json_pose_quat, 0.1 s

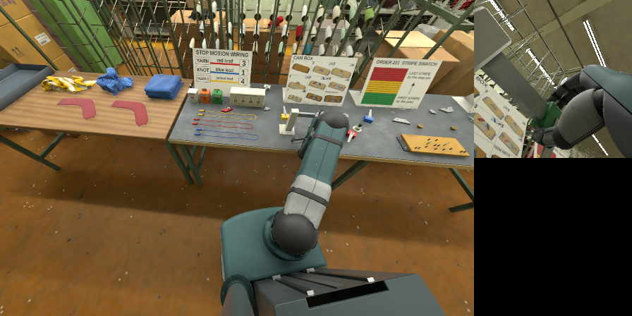R 628 -398 136, 81 -56 -18, 11 -14 98, 42, tips 15 18 125, 21 75 125, 4 76 125. Base. Camera 10 162 758, 55 -9 -83, -16 -99 0
{"arm": {"position": [0.628, -0.398, 0.136], "rotation": [0.560, 0.687, 0.340, 0.315], "gripper": 0.042, "thumb": [0.015, 0.018, 0.125], "index": [0.021, 0.075, 0.125], "middle": [0.004, 0.076, 0.125]}, "base": [0.000, 0.000, 0.000]}

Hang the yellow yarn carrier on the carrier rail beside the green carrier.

{"arm": {"position": [0.626, -0.397, 0.136], "gripper": 0.045, "thumb": [0.015, 0.015, 0.125], "index": [0.021, 0.078, 0.125], "middle": [0.004, 0.078, 0.125]}, "base": [0.000, 0.000, -0.001]}
